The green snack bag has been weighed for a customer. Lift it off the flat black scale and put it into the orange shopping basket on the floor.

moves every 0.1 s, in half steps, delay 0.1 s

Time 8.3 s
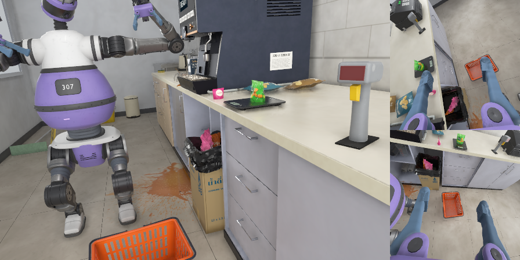C517 R334491506584553506505502400100e238522517 L450469558522565427403512481100e471485648

hold
R500504500 L500504500
R500514500e500514500 L500514500e500514500
R500526500e501528498 L500526500e501528498
R500538500e501538498 L500538500e501540498
R500546500e499544502 L500546500e498544503
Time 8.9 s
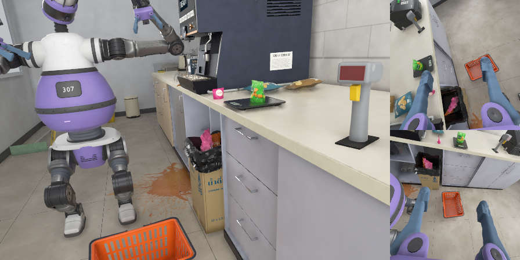C517 R334495506584553506505502400100e237525517 L450473558522565427403512481100e471488649

R500552500e497548505 L500552500e497546510
R500548500e498544503 L500548500e499542506
R500542500e500540500 L500542500e499540502
R500540500e501540498 L500540500e501540498
R500542500e500542500 L500542500e500544500
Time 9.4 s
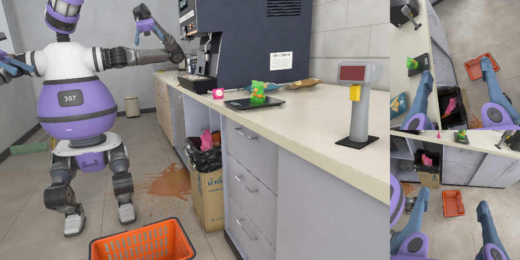C517 R334508506584553506505502400100e237538518 L450486558522565427403512481100e471500650

R500542500e500542500 L500542500e500542500
R500540500e500540500 L500540500e501542498
R498538499e501538498 L500538500e501540498
R500540500e500542500 L500540500e501540498
R500542500e500542500 L500542500e500540500
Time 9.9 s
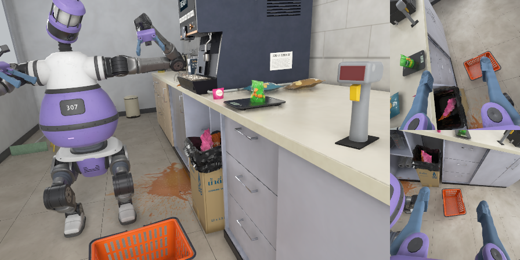C517 R334519506584553506505502400100e237549518 L450498558522565427403512481100e471512650

R500540500e501540498 L500540500e501542498
R500534500e503538495 L500534500e503542490
R500524500e506528494 L500524500e505532487
hold
hold
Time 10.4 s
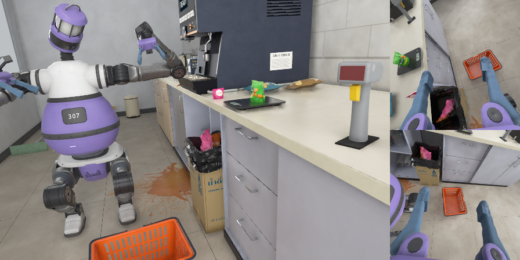C517 R334528506584553506505502400100e238559517 L450506558522565427403512481100e471522648

hold
hold
hold
L522506494500498500500
L546512487501496498500
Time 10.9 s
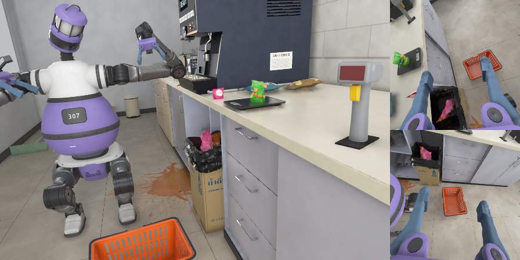C517 R334528506584553506506502400100e238559517 L450506558523565427403512481100e471523648

L569518484501494498500
L583518480502492497500
L593520477502490497500
L597522475502490497500
L599522476502490497500
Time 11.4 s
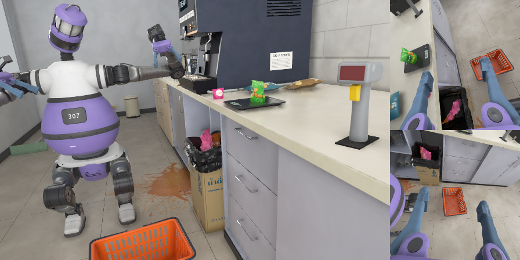C517 R334528506584553506505502400100e238559517 L471511552529566430404515474100e469523653

L602520475502490497500
L602520475502490497500
L600522474502490497500
L600522474502488497500
L600520474502488497500
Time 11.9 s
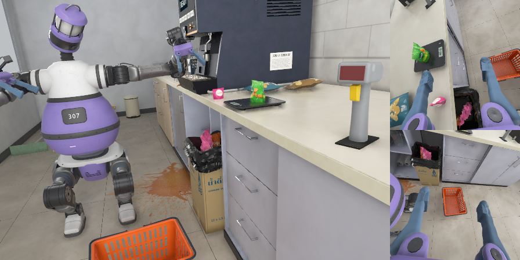C517 R334528506584553506505502400100e238559517 L499517545536567435408518466100e471522650

L600520474502490497500
L600520474500490496500
L599520476501490494500
L600520474503490495500
L598520473502490497500
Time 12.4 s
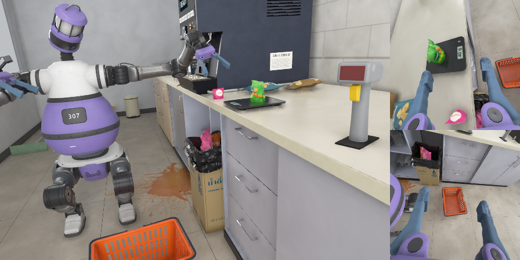C517 R334528506584553506505502400100e238559517 L526523539544567441412521458100e474521640

L597520475502490497500
L586516478500490496500e507496439
L572514479500492496500e503494446
L553508484499494497500e501494457
L538506490501494498500
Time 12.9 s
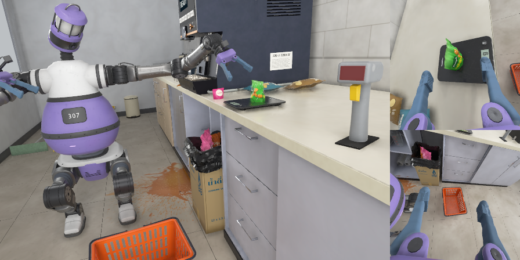C517 R334528506584553506505502400100e237559517 L550528533550567446416524452100e476521623

L520502493
hold
hold
hold
L510512490
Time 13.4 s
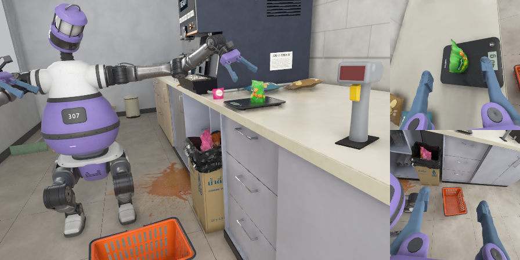C517 R334528506584553506505502400100e238559517 L553529532552567447417525451100e476521619

L524524479
L534538469
L538544466502500501500
L536542465
L531536469500498500465
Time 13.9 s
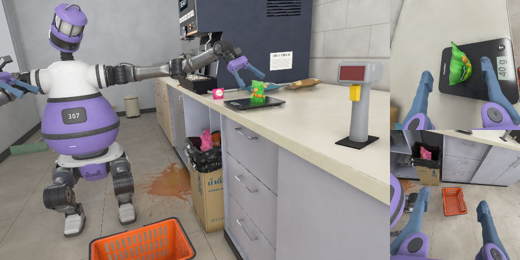C517 R334528506584553506505502400100e238559517 L561538525551568447416525451100e476521608

L522528478
L516520484
L509510492
hold
hold
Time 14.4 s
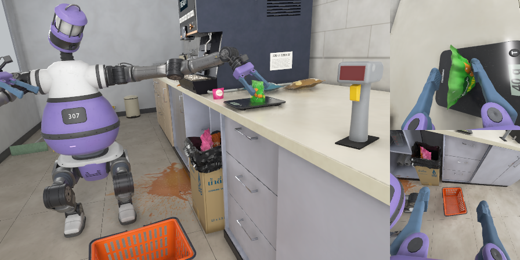C517 R334528506584553506505502400100e238559517 L565544521551568448417524450065e473520595

L500500500501500498460
L500500500500500500460
L500500500500500500460
L500500500500500500490
L500500500500500500490
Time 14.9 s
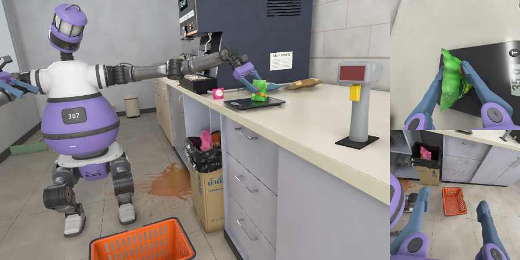C517 R334528506584553506505502400100e238559517 L565543520552568448417525450022e473520596

L500500500500500500494
hold
hold
hold
hold
